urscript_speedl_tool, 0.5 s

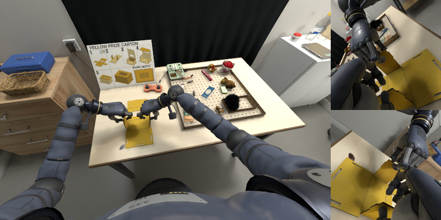R -96 569 352, -21 98 -1, -98 -21 -7, 13, tips 18 27 108, 18 65 107, 6 43 74, -10 40 66, -21 39 60. L -209 560 336, 20 98 6, -95 21 -24, 3, tips 17 -36 102, 18 -65 107, 6 -44 74, -10 -40 66, -22 -39 60. Head -7 54. Camera 1390, 0 81 58, 100 0 0

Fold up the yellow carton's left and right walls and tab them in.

speedl(in_tool([0.000, 0.000, 0.000, 0.00, 0.00, 0.00]), a=5) # right
rq_move(220) # right
set_thumb([-0.003, 0.008, -0.006]) # right
set_index([0.000, 0.000, 0.000]) # right
set_middle([0.000, 0.000, 0.000]) # right
set_ring([0.000, 0.000, 0.000]) # right
set_little([0.000, 0.000, 0.000]) # right
speedl(in_tool([0.000, 0.000, 0.000, 0.00, 0.00, 0.00]), a=5) # left
rq_move(194) # left
set_thumb([0.002, 0.013, 0.001]) # left
set_index([0.000, 0.000, 0.000]) # left
set_middle([0.000, 0.000, 0.000]) # left
set_ring([0.000, 0.000, 0.000]) # left
set_little([0.000, 0.000, 0.000]) # left
set_head([0.00, 0.00])
